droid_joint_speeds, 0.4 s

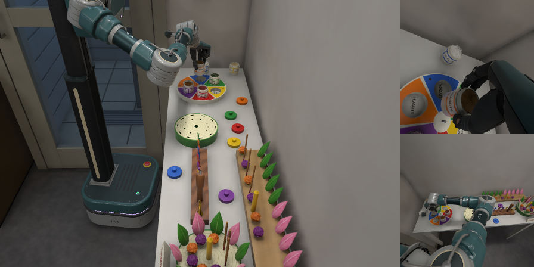R joints 67 26 -88 114 49 -57 19, 427 119 124, 12 -4 -99, 32 95 0, 42, tips 15 17 124, 24 73 125, 6 74 126, -10 42 56, -22 42 51. Torso joints 748. Base. Camera 560 -1229 841, -7 76 -64, 99 10 2

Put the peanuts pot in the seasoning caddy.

[-0.32, 0.04, -0.12, 0.25, -0.60, -0.14, 0.41, 0.72, 0.000, 0.000, 0.000, 0.000, 0.000, 0.000, 0.000, 0.000, 0.000, 0.000, 0.000, 0.000, 0.000, 0.000, 0.000, 0.000, 0.000, 0.000, 0.000]
